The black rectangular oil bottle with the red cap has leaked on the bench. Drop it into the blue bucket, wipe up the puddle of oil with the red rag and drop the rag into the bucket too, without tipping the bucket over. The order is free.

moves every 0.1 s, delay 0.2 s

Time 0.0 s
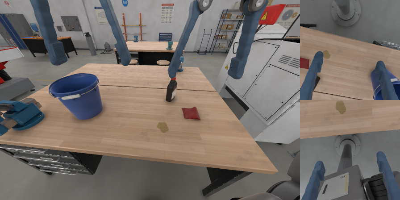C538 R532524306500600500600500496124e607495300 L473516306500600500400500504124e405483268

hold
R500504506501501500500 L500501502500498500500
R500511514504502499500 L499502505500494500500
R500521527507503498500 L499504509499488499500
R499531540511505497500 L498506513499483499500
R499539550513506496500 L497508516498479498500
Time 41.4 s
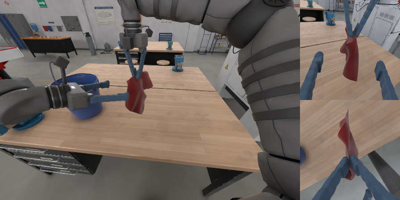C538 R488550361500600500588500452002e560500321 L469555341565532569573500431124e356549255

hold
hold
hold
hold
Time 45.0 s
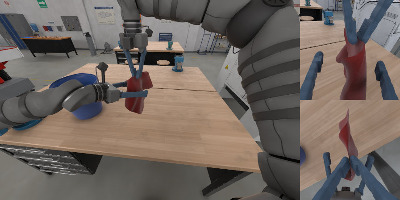C538 R485550359500600500588500452002e557500320 L485565360565532569573500431124e366554278

hold
hold
hold
hold
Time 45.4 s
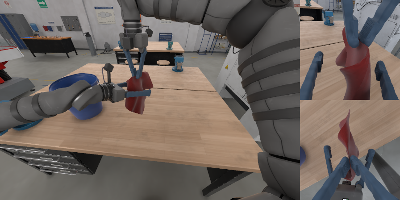C538 R485552358500600500588500452002e557502319 L487568361564531570574500432124e370558281

hold
L499499499
hold
L499499499
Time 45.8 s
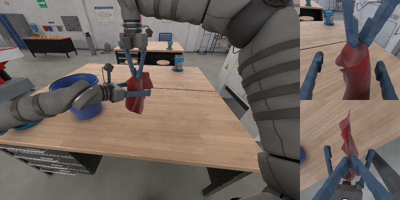C538 R488550361500600500588500452002e560500321 L490566364565531569573500432124e372556284

hold
hold
L500500500500500500460
L500500500500500500460
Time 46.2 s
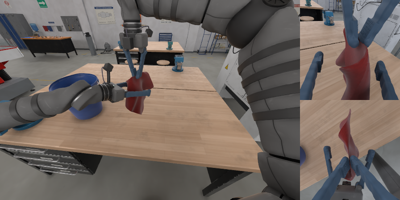C538 R488550361500600500588500452002e560500321 L490566364565531569573500432124e372556284

L500500500500500500460
hold
L500500500500500500460
L500500500500500500460
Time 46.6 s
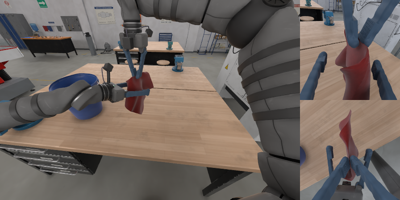C538 R488550361500600500588500452002e560500321 L490566364565531569573500432095e372556284

L500500500500500500460
L500500500500500500460
L500500500500500500460
L500500500500500500460
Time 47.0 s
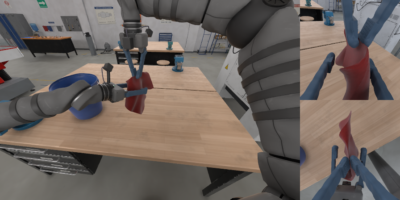C538 R488550361500600500588500452002e560500321 L490566364565531569573500432060e372556284

L500500500500500500467
hold
hold
hold
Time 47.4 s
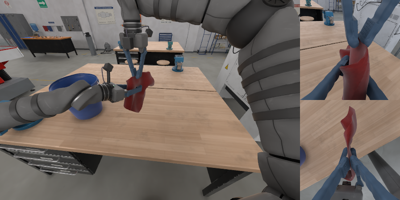C538 R488550361500600500588500452002e560500321 L490566364565531569573500432002e372556284

hold
hold
hold
hold
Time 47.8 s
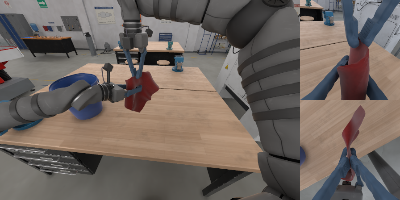C538 R486554362500600500589500454002e559504324 L488570365563531571574500433002e372560283

hold
hold
hold
hold
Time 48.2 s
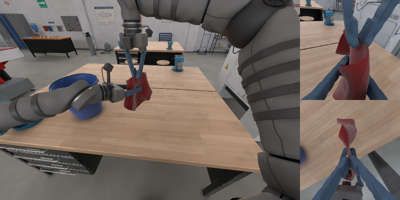C538 R486554362500600500589500454002e559504324 L488570365563531571574500433002e372559283

hold
hold
R500500500500500500540
R500500500500500500540
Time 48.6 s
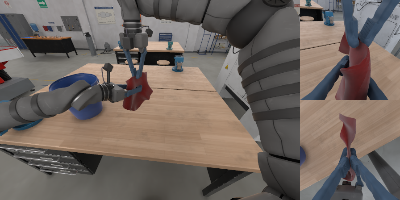C538 R488550361500600500588500452002e560500321 L490566364565531569573500432002e372556284

R500500500500500500540
R500500500500500500540
R500500500500500500540
R500500500500500500540
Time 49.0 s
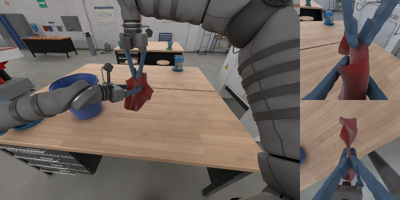C538 R488550361500600500588500452005e560500321 L490566364565531569573500432002e372556284

R500500500500500500520
hold
hold
hold
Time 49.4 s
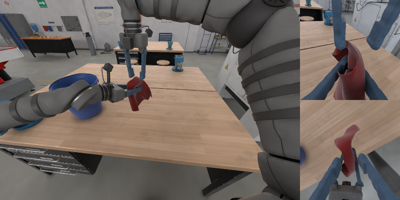C538 R488550361500600500588500452042e560500321 L490566364565531569573500432002e372556284

hold
hold
hold
hold
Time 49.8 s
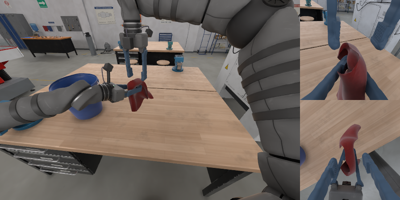C538 R488550361500600500588500452059e560500321 L490566364565531569573500432002e372556284

R501498500
R505491499
R512482497 L497500501
R524473495 L487498505499498501500
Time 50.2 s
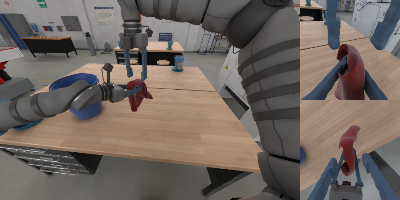C538 R488550361500600500588500452059e560500321 L490566364565531569573500432002e372556284

R535470492 L474495510497495502500
R547475491 L458488517495491504500
R555482490 L448481522494488505500
R558489489 L442471524493485505500e490464483
